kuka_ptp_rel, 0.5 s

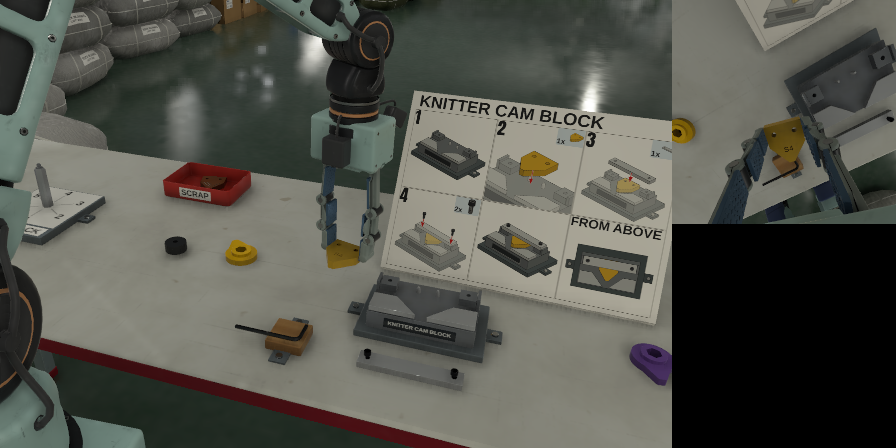R joints -2 32 -38 97 22 59 -23, 479 -217 115, -1 0 -100, -33 -94 0, 49. Torso joints 286. Base. Camera -229 -340 530, 86 17 -48, 21 -98 3

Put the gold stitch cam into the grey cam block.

PTP_REL {A1 16.42, A2 8.69, A3 5.10, A4 -13.23, A5 0.86, A6 3.48, A7 -20.31}
GRIP(39.5)
